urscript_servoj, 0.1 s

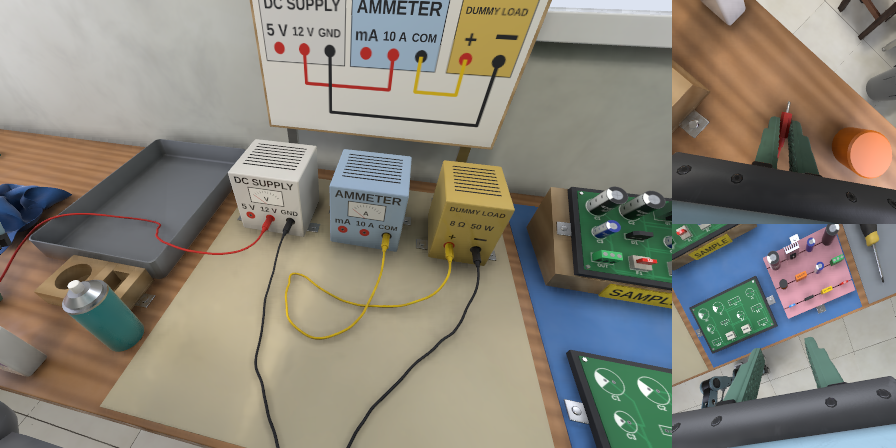R joints -50 77 125 121 105 -115 30, 303 -510 1065, 25 -4 -97, -15 -99 0, 49. L joints 113 87 -91 76 100 -104 -161, 340 627 815, -36 -21 -91, -51 86 0, 12. Torso joints 330. Base. Head 14 44. Camera 218 20 1234, 70 17 -69, 24 -97 0
servoj([-0.8665, 1.3493, 2.1852, 2.1154, 1.8335, -2.0008, 0.5267]) # right
rq_move(141) # right
servoj([1.9809, 1.5165, -1.5913, 1.3239, 1.7485, -1.8137, -2.8018]) # left
rq_move(228) # left
set_torso([0.330])
set_base([0.000, 0.000, 0.0000])
set_head([0.2439, 0.7681])

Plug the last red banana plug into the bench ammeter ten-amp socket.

servoj([1.9843, 1.5184, -1.5869, 1.3266, 1.7471, -1.8208, -2.7996]) # left
rq_move(255) # left
set_base([0.000, 0.000, -0.0006])
